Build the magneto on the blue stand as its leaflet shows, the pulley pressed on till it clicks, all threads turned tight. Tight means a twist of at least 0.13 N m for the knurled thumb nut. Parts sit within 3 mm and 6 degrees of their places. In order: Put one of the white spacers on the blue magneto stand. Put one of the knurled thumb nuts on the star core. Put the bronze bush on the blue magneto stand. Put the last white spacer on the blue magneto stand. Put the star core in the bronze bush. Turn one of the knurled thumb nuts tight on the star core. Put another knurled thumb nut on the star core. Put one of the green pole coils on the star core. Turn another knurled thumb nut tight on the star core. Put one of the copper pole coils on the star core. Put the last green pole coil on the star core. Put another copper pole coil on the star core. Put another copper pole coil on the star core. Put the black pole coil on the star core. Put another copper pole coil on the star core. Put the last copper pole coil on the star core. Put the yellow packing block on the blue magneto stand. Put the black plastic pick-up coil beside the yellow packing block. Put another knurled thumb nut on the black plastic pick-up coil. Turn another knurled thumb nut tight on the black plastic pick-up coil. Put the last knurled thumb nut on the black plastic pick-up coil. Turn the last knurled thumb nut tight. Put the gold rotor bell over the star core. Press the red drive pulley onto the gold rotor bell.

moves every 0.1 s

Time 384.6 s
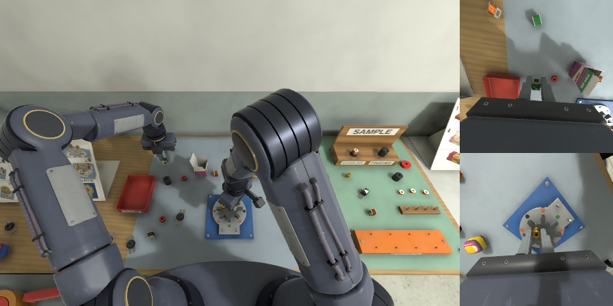C552 R504680331500600500433500426017e513551297 L436675378500600499600500499018e410574317 E500552

R501499499
R501499499500502500500
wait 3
R501499499500500500510
R501499499500500500508
hold
hold
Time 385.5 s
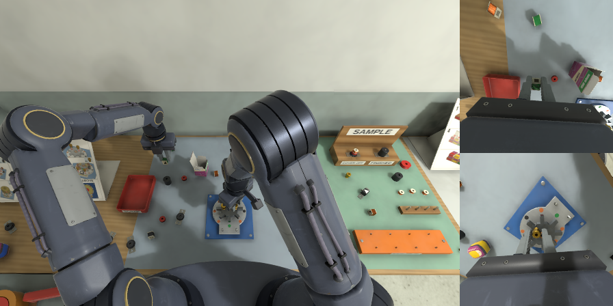C552 R504680331500600500430500428027e512552297 L436675378500600499600500499018e410574317 E500552

R501497499
R501487499
R503477501500499500506 L501496499
R510476513500491500500 L502480498
R518483528500482500500 L506465497
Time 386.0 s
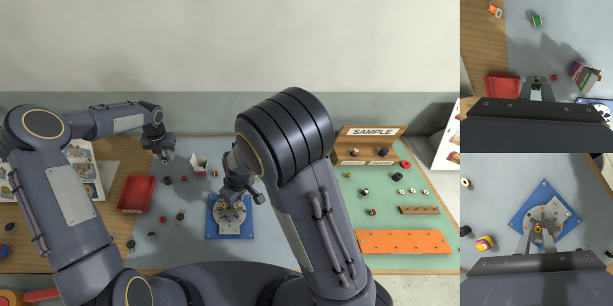C552 R505673333500600500434500425025e516548294 L436672378500600499600500499018e410573316 E500552

R527493541500475500500 L524467489
R531501548500470500500 L543479480500499500500
R533505551500468501500 L554490474e517486499
R533506551500467501500 L557496473
R533505551501467500500 L557499472500500499500
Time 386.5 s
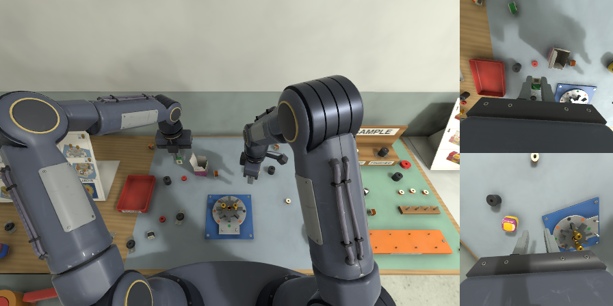C552 R520673358500600499480499402031e531554310 L456662368499600500600501500018e417564313 E500552

R532505551501467500500 L558499472
R532505550501468500500 L557499472
R532505550500468500500 L558500472e530498509
R532505551500467500500 L558501472e531500510
R531505550501468500500 L553505474e533503510
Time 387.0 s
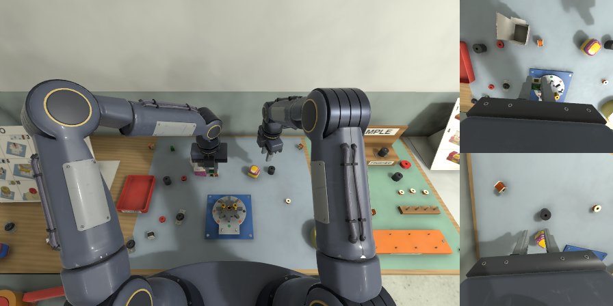C552 R535676382500600499533499405031e546568324 L483662356500600500600500500018e432560317 E500552

R531505549501468500500 L541522480e531511514
R528504545501471500500 L525540488e526521519
R522503537501477500500 L511544495e518524519
R516502526501483500500 L504539499500501499500e513523516
R508500513501491500500 L500531499e508519512
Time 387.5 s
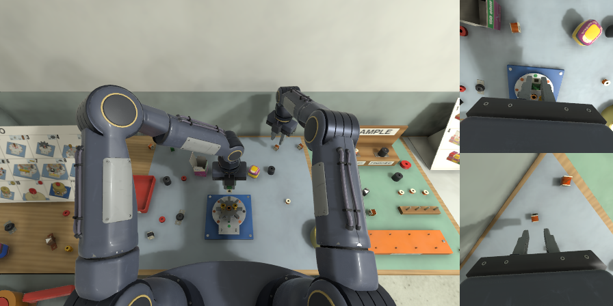C552 R550679406500600500576500435031e554590333 L498680349500600499600500500018e444569324 E500552

L499525499501501500500e507516509
L499514499
L499505499
R499498499500500500500
hold
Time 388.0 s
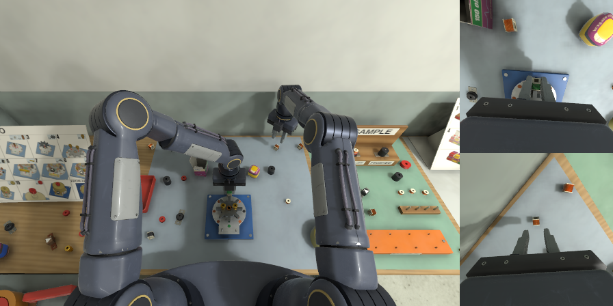C552 R550678407500600500577500437031e554591334 L498687349500600500600500499018e447573327 E500552

hold
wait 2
R499500498 L499499500
R498500498
R498499499
hold
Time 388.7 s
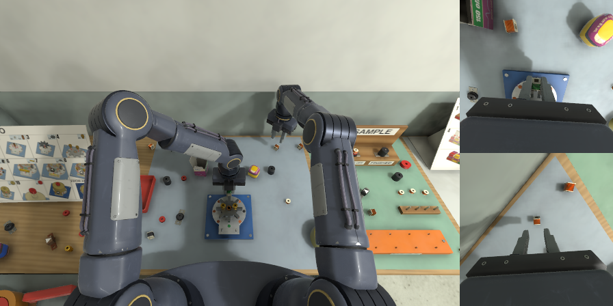C552 R550678407500600500577500437031e554591334 L498687349500600500600500499018e446573327 E500552

hold
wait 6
L499500497499499500500
L500500495
L500500495
L500499496
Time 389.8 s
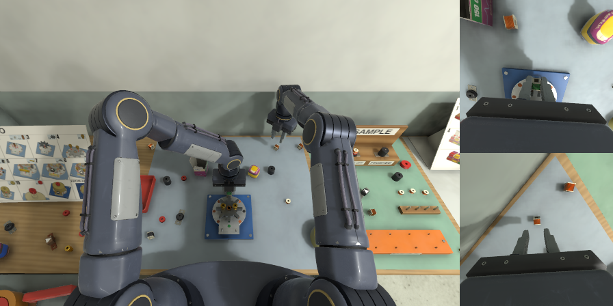C552 R550678407500600500577500437031e554591334 L498687348500600499600500500018e446573327 E500552

L500499496
L500499495
hold
hold
hold
L499499493
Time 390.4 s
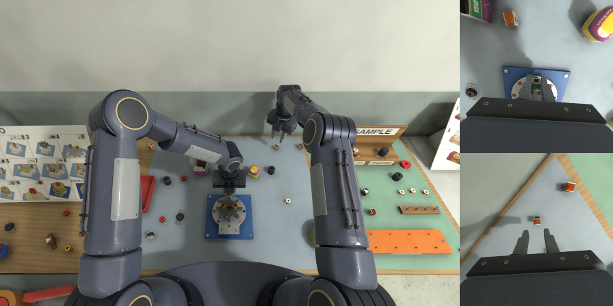C552 R550678407500600500577500437031e554591334 L498687346500600499600500500018e447572326 E500552

L499499488
L499499489
L500500493
L500500496
hold
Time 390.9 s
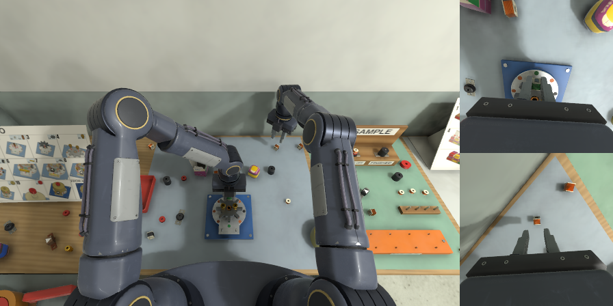C552 R550678407500600500577500437031e554591334 L498687343500600500600500500018e448571325 E500552

hold
hold
L499499499499500500510
L499499499499500500505
hold
hold
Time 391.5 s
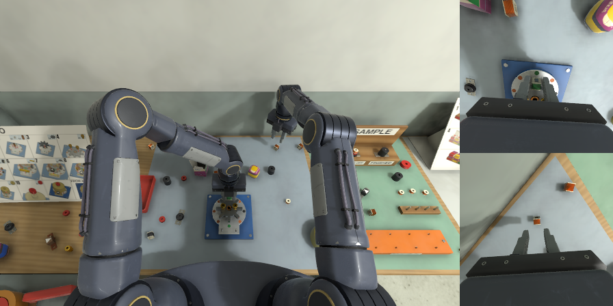C552 R550678407500600500577500437031e554591334 L498687343500600499600500500023e447571326 E500552

hold
hold
L500497500
L500486499
L500471499501501500508
L500455499501505500500
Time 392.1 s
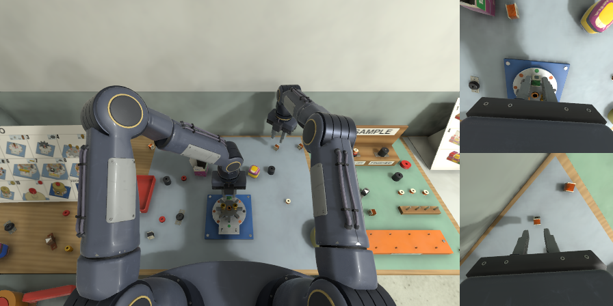C552 R550679407500600500577500437031e554591334 L498681343500600499600500499023e446567323 E500552

L496448502500510500500e478479484
L482458516500515500500
L465473532500519500500
L454488542499520500500
L451496544499519500500
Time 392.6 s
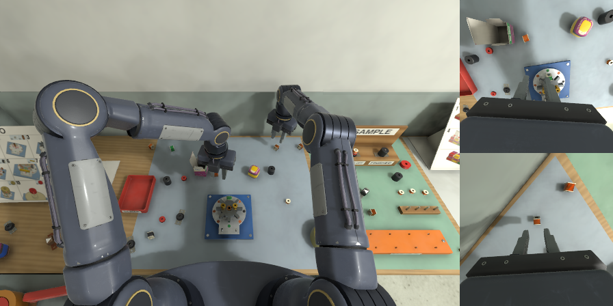C552 R550679407500600500577500437031e554592334 L487663354500600499596500472031e431563318 E500552

L450499546500519500500
L451500545501519500500e474522506
L451500544501519500500
L451500544501518501500
L451499546501519501500
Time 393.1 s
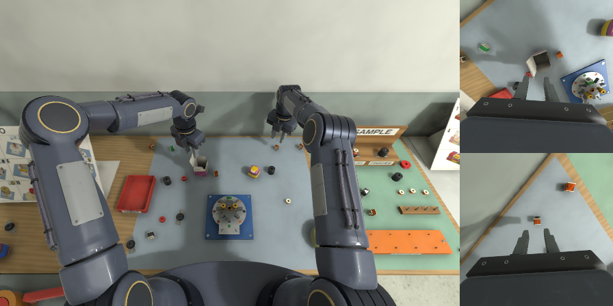C552 R550679407500600500577500437031e554591334 L461663378500600499582499442031e418573320 E500552

L451500546501519501500
L451500546501519500500
L452502544501519500500
L459512539501517500500
L467525532501515501500
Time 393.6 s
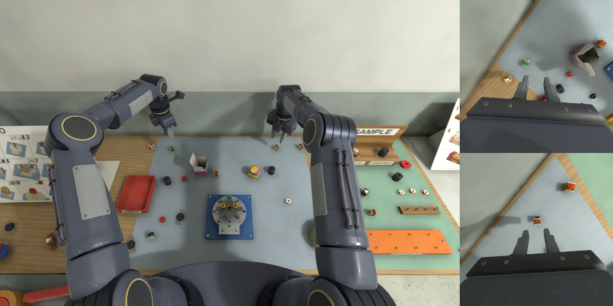C552 R550679407500600500577500437031e554591334 L436665402501600500558499419031e417589327 E500552

L481532518500511501500
L494530506501506501500
L501521499
L501511498501501500500
L501504499
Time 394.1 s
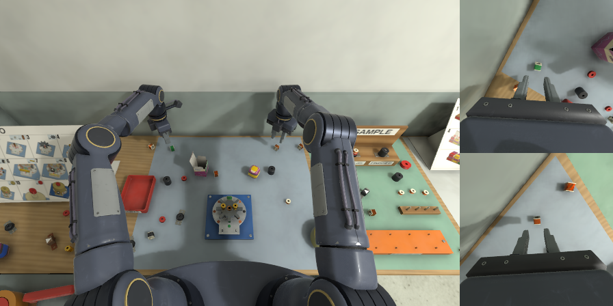C552 R550679407500600500577500437031e554591333 L431678406500600500549500413031e419600331 E500552

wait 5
L501499498
hold
L501499498
hold
hold
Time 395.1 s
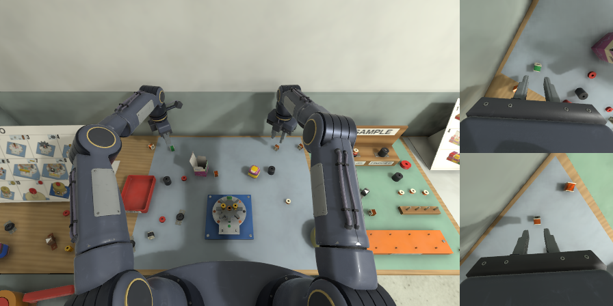C552 R550679407500600500577500437031e554591333 L431679406500600500549500413031e420600331 E500552

R501514498
R501527497
R501530497
R501523498
R501519498
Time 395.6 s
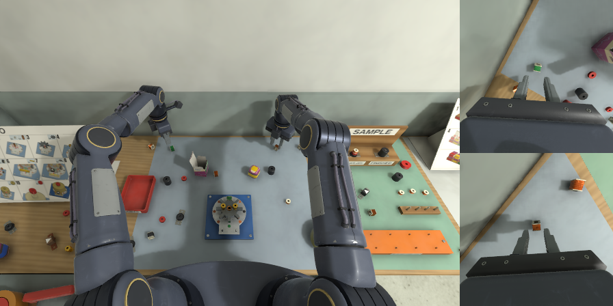C552 R550690407500600500577500437031e554598335 L431679406500600500549500413031e420600331 E500552

R501516499
R500509499
hold
hold
R500499498500500499479
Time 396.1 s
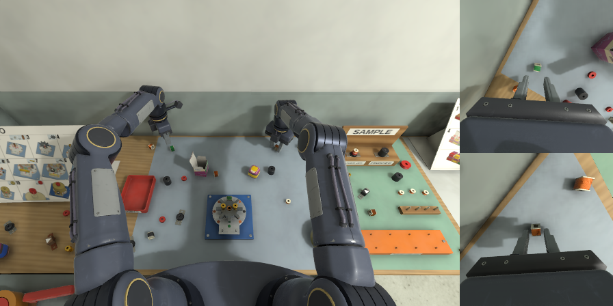C552 R550694407500600500577500437031e554601335 L431679406500600500549500413031e420600331 E500552

hold
R500499499500500500500
hold
hold
hold
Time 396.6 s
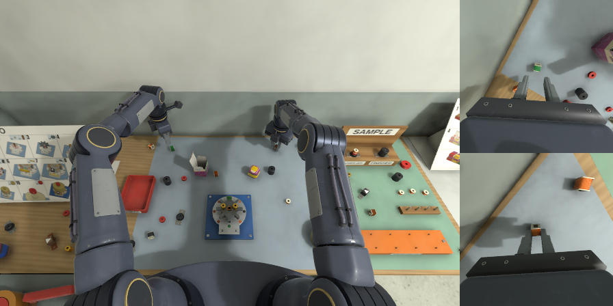C552 R550694407500600500577500437018e554601336 L431679406500600500549500413031e420600331 E500552

hold
hold
R500488498
R500477498
R500469499
R501469498
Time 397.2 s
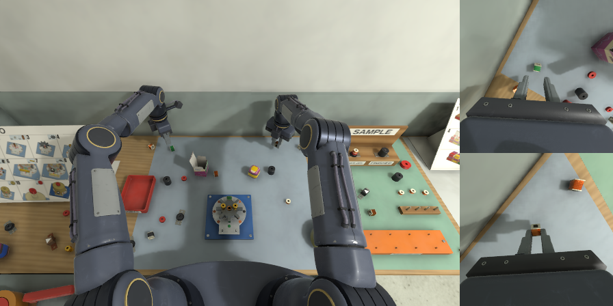C552 R550687407500600500577500437018e554596335 L431679406500600500549500413031e420600331 E500552

R501472498
R500476499
R500485499
R500491499
hold
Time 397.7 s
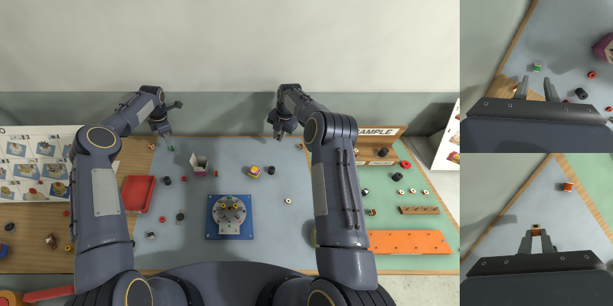C552 R550677407500600500577500437018e554590333 L431679406500600500549500413031e420600331 E500552

hold
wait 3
R501499498
hold
hold
hold
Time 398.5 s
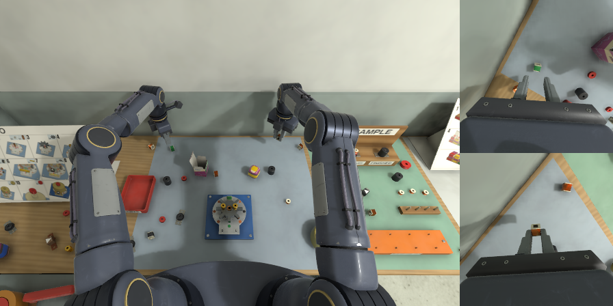C552 R550677407500600500577500437018e554589333 L431679406500600500549500413031e420600331 E500552

L501514498500505501500
L501527498500510501500e502522503
L501530498500510500500
L500523499501506500500
L500519499
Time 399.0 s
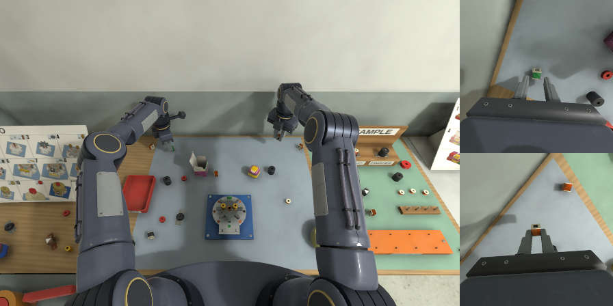C552 R550676407500600500577500437018e554589333 L432690406500600500538500408031e420608331 E500552

L500515499
L501509498500500500500
hold
hold
L500498499500500500479
hold
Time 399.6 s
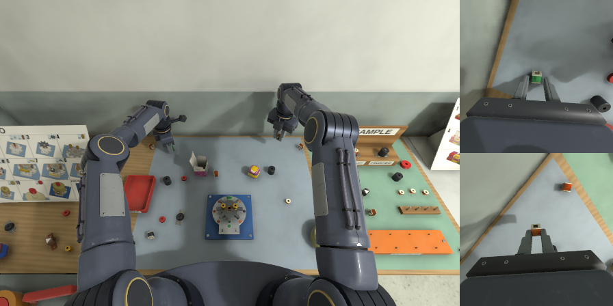C552 R550676407500600500577500437018e554589333 L432694406500600500538500407031e421610332 E500552

hold
hold
hold
hold
hold
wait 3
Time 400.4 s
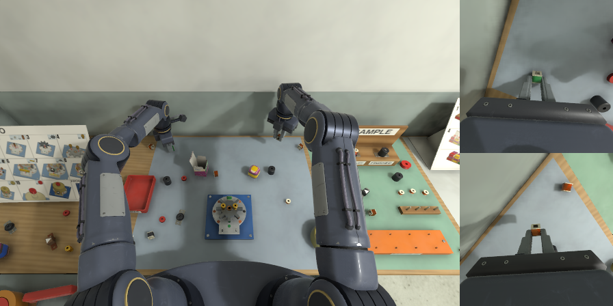C552 R550676407500600500577500437018e554589333 L432694406500600500538500407018e421610332 E500552

L500485498
L500469497
L500456492500498500500
L501456483500496500500
L500471468500492500500
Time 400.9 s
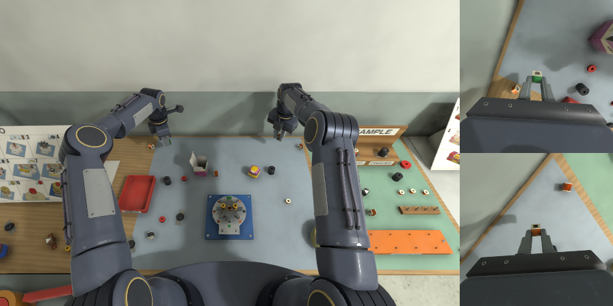C552 R550676406500600500577500437018e554589333 L432679403499600500540501408018e416598329 E500552

L500488453500489500500e469464475
L500498442499486499500e468467471
L501498436500484499500e473465469
L501498434499483499500e480465468
L501499433499484500500e486467469
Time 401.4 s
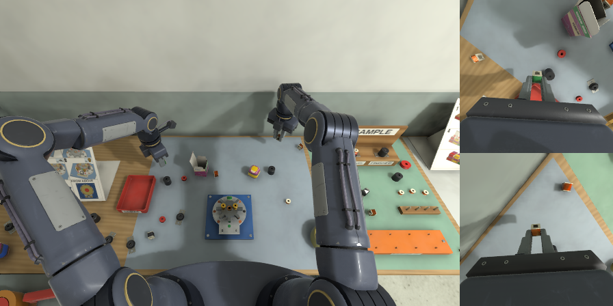C552 R550677407500600500577500437018e555590333 L432676374500600501562501422018e402578313 E500552

R501499499 L505499435499483500500
L512499435500482500500
L525499442500481499500
L539499449499481499500
L550499458499482500500e525486508
